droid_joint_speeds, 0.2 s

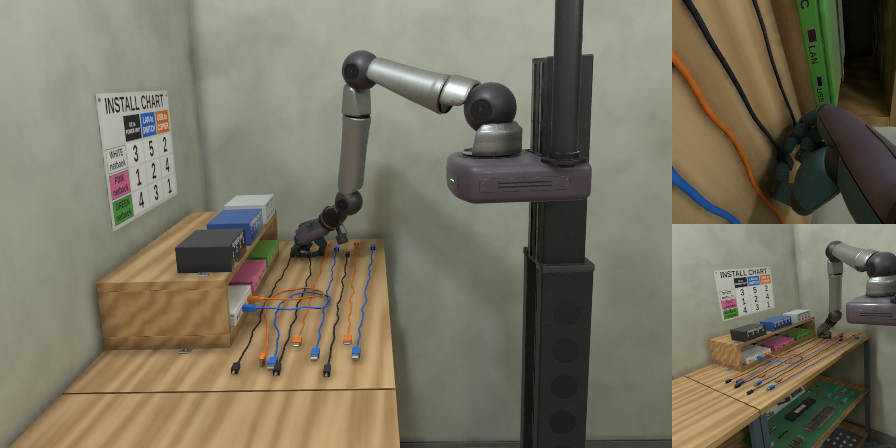R joints 32 74 -3 95 -6 -38 -44, 521 -317 0, 7 -57 -82, 99 12 0, 5, tips 17 33 107, 18 61 108, 7 44 75, -10 40 66, -22 39 60. Torso joints 848. Base. Camera 341 1432 496, 5 -97 -22, -100 -4 -5

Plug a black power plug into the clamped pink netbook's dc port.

[0.00, 0.00, 0.00, 0.00, 0.00, 0.00, 0.00, 0.98, 0.000, 0.006, 0.000, 0.001, -0.010, 0.000, 0.000, 0.000, 0.000, 0.000, 0.000, 0.000, 0.000, 0.000, 0.000, 0.000, 0.000, 0.000, 0.00]
